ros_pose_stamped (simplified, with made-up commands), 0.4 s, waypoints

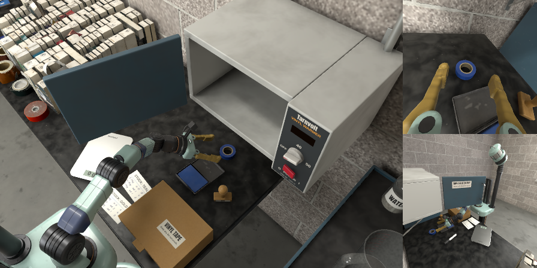R 619 13 805, 76 -45 -46, -51 -86 1, 83. Camera 144 -479 1795, 39 46 -80, 73 -69 -3
pose: {position: {x: 0.6187, y: 0.0126, z: 0.8055}, orientation: {x: 0.825, y: -0.222, z: 0.500, w: 0.139}}
gripper: {position: 0.0829}

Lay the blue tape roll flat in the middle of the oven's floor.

pose: {position: {x: 0.6627, y: -0.0101, z: 0.7666}, orientation: {x: 0.845, y: -0.104, z: 0.521, w: 0.063}}
